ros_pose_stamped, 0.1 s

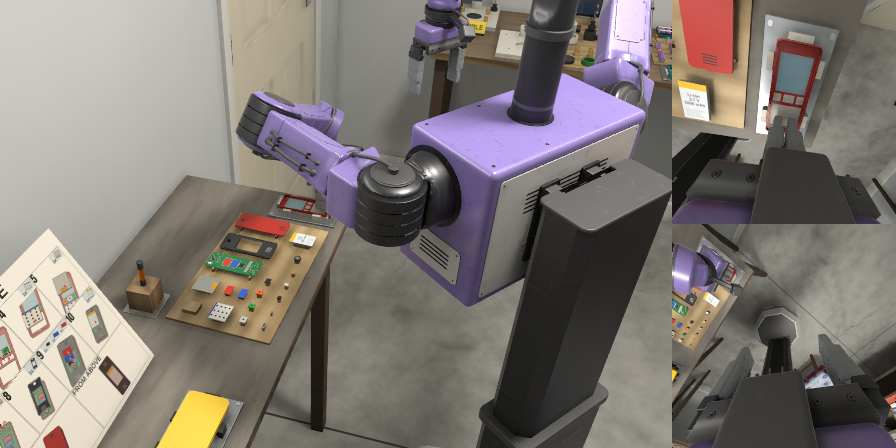R 400 -138 357, 0 0 -100, 0 -100 0, 94. L 541 34 38, 0 0 -100, 63 -78 0, 7. Base. Camera -523 771 962, 64 -47 -61, -57 -82 3
right_pose: {position: {x: 0.4003, y: -0.1384, z: 0.3570}, orientation: {x: -1.000, y: 0.000, z: 0.000, w: 0.000}}
right_gripper: {position: 0.0940}
left_pose: {position: {x: 0.5409, y: 0.0335, z: 0.0378}, orientation: {x: -0.942, y: -0.334, z: 0.002, w: 0.001}}
left_gripper: {position: 0.0070}
base: {forward: 0.0000, left: 0.0000, turn_left: 0.000}

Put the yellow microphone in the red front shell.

right_pose: {position: {x: 0.4005, y: -0.1385, z: 0.3570}, orientation: {x: -1.000, y: 0.000, z: 0.000, w: 0.000}}
left_pose: {position: {x: 0.5410, y: 0.0335, z: 0.0307}, orientation: {x: -0.942, y: -0.334, z: 0.001, w: 0.000}}
left_gripper: {position: 0.0060}
